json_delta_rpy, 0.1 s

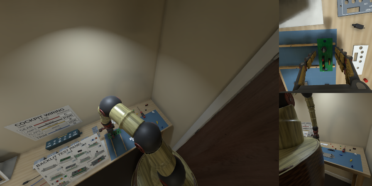R 542 250 883, 0 0 -100, 100 7 0, 74. Base. Camera 54 162 1911, 64 -31 -71, -43 -90 1

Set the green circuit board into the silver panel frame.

{"arm": {"position": {"x": -0.4, "y": 0.1, "z": -4.6}}}
